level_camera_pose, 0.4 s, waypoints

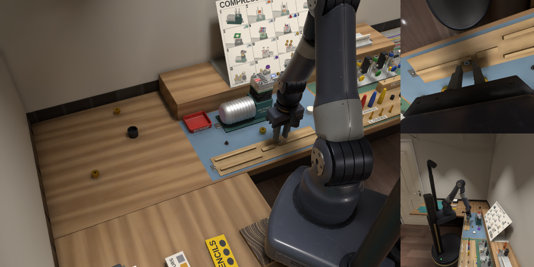R 274 931 927, 0 100 0, -92 0 -40, 25. Base. Camera 964, 0 71 71, 100 -1 0
R568733482500600500408500460025 B500500500

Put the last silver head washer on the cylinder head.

R568736482500600500408500460025
